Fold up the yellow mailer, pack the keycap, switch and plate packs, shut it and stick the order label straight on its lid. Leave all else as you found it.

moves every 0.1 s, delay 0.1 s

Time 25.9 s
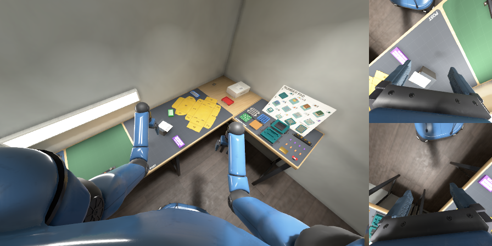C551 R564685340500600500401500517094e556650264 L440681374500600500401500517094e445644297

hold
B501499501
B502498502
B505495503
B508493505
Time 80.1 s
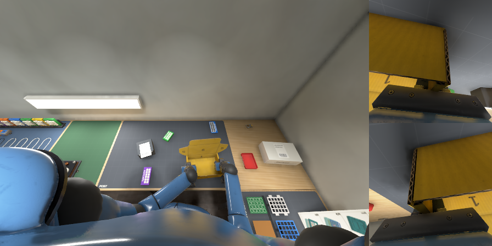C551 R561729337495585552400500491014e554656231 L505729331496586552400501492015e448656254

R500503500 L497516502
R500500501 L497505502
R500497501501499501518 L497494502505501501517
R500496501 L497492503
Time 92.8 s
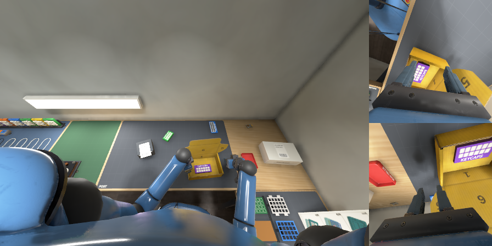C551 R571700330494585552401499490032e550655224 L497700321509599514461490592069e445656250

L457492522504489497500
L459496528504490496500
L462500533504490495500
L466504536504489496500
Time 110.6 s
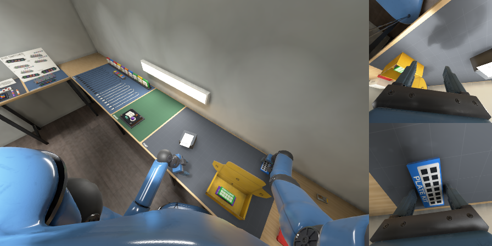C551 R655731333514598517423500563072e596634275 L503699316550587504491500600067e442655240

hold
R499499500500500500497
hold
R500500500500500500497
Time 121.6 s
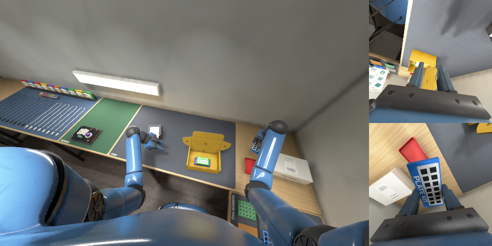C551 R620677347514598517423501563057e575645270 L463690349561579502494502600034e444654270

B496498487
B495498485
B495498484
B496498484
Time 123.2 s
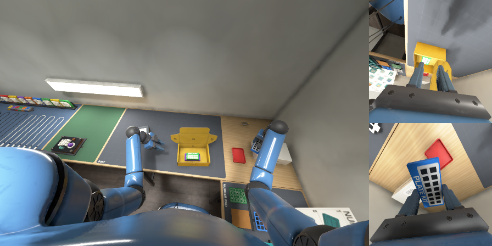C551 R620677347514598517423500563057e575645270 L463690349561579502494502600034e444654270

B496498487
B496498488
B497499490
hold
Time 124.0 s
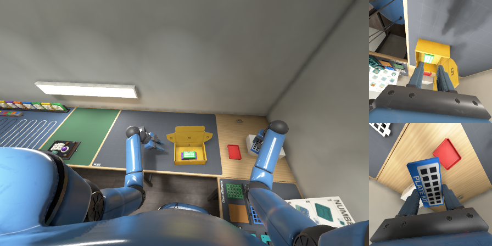C551 R620677347514598517423500563057e575645271 L463690349561579502494502600034e444654270

hold
hold
hold
hold
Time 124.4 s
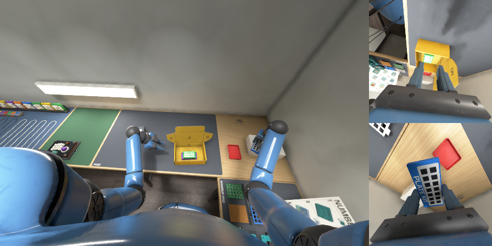C551 R620677347514598517423500563057e574645271 L463689349561579502494501600034e443654270

R496501500500501500500
R478506501500505500500
R460510501500509500500
R451512500500511500500
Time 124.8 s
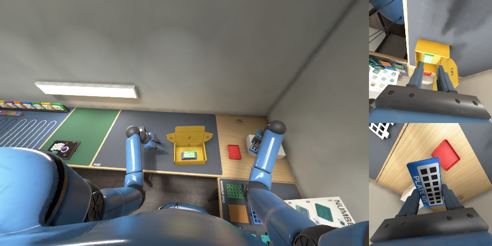C551 R613679347515598516426500567057e569647269 L462690349561579502494502600034e443654270

R450513500500511500500
R450513501500511500500
R451513502500511500500
R452513501500511500500
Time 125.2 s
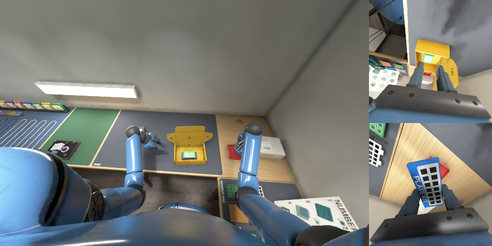C551 R591685348518597513439501579057e561650266 L463690349561579502494502600034e444654270

R452513501501511501500
R451513501500511501500
R450513501500511500500
R451513501500511500500
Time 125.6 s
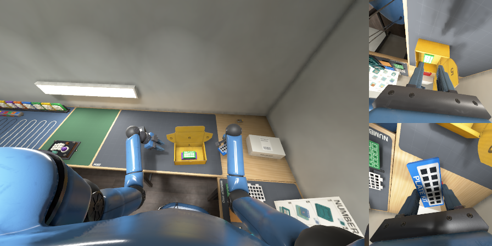C551 R569691349520597510453501588057e554650265 L463690349561579502494502600034e443654270

R451513501500511501500
R451513501500511501500
R451513501500511501500
R451513501501511500500
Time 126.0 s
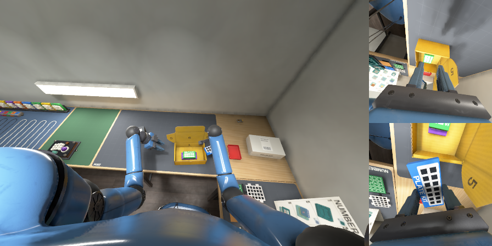C551 R547697349522597506469501595057e547649268 L463690349561579502494502600034e444654270

R451513501501511500500
R451512502500510501500
R452512501500510501500
R451513501500511501500
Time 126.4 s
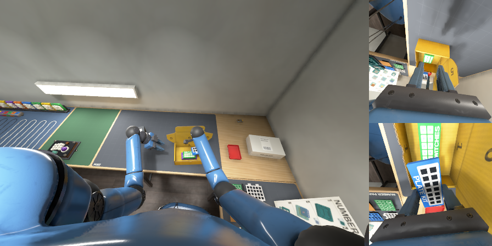C551 R525703350523597503485500599057e538645274 L463690349561579502494502600034e444654270

R454512501500511501500
R472506500
R492501500500502500500
hold
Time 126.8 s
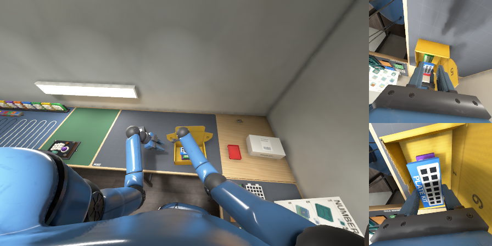C551 R510707350523597500498501600057e532640279 L463690349561579502494502600034e444654270

hold
hold
hold
hold
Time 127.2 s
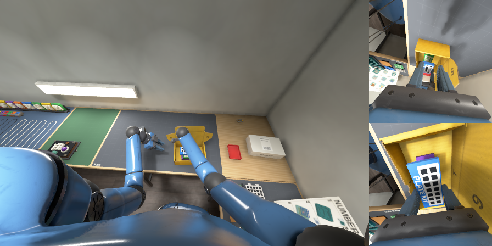C551 R510707351523597500498500600057e531640279 L463689349561579502494502600034e443654270

hold
hold
hold
R501510499
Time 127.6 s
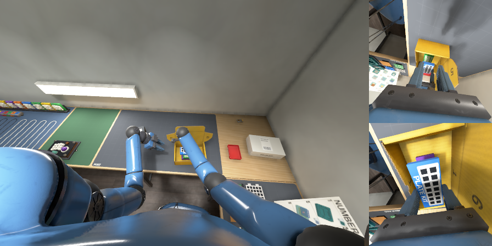C551 R510707351523597500498500600057e531641279 L463690349561579502494502600034e444654270

R501520499501499501500
R501523499
R500522500
R500518500
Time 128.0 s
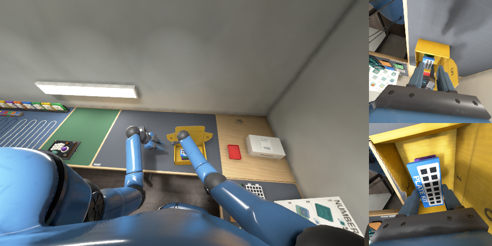C551 R510717350522598501497500600057e531640280 L463690349561579502494502600034e444654270

R500513500500500500514
R500507500
R500502500
hold
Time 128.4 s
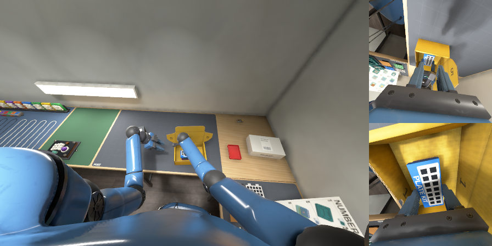C551 R510721350522598501497500600057e530639282 L463690349561579502494502600034e444654270

hold
hold
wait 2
R501485499500497501500 L488497512500501498500
R503471498500492502500 L478495526500501495500
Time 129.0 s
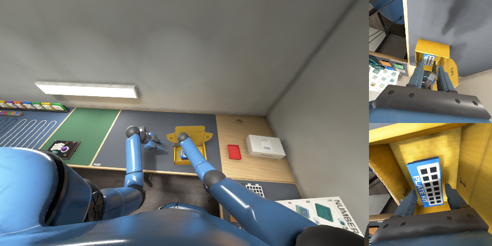C551 R510720350522598501497500600071e531640280 L462690349561579502494502600034e443653273

R504474497500487503500 L483494534500501494500
R504483497500484504500 L496494537500501494500
R505486497500483504500 L512494535500501495500
R506487497500483504500 L522494529500501495500
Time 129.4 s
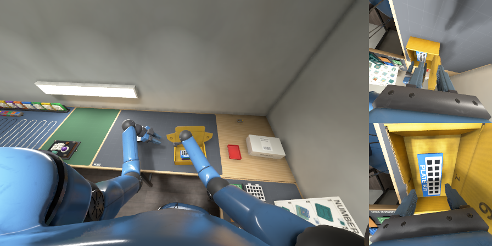C551 R512710349516599505476499597071e536645273 L458687365568573501496502600034e438648289

R507487496500482503500 L517496516
R507487495501482503500
R507487495501483503500 L500499499501500500500
R507487495501483503500
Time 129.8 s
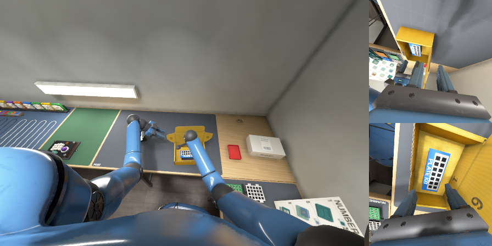C551 R514704347508599510451496587071e540648267 L463686370571571500497503600034e438646292

R507488496502482503500
R508489496502482503464
R509488497502482502500
R510488497502483502500
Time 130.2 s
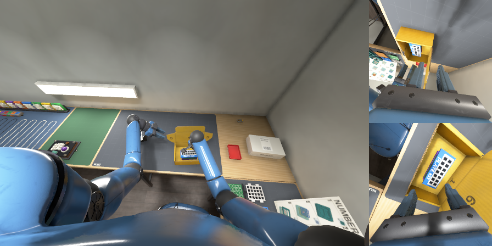C551 R518698346501599514429491570071e544651262 L463686370571571500498502600034e439646292

R510489498502483502500
R509489499502482502500
R509489500502482502500 L500500500
R511489501503483501500
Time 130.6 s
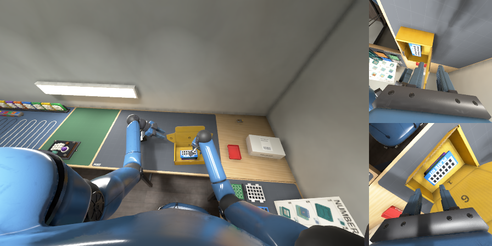C551 R522693345493598517413486547035e547652260 L463686370571571500498502600034e438646292

R511490502503483501500
R511490502503482501500
R511490503503482501500
R511491504503482501500
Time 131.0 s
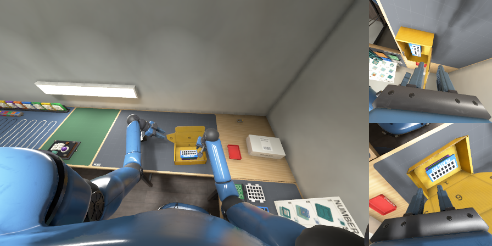C551 R527689346486597519404483521035e549652259 L463686370571571500498502600034e438646292

R512491505503482501500
R512491505503483501500
R511491506503483501500
R511492506503482501500
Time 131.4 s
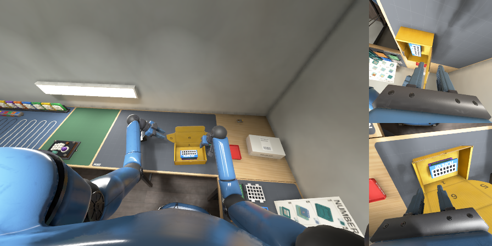C551 R532685348480596518402480493035e551651262 L463686371571571500498502600034e438646292

R512492506503482501500
R512492506504483502500
R512492506504483502500
R511492506504482501500
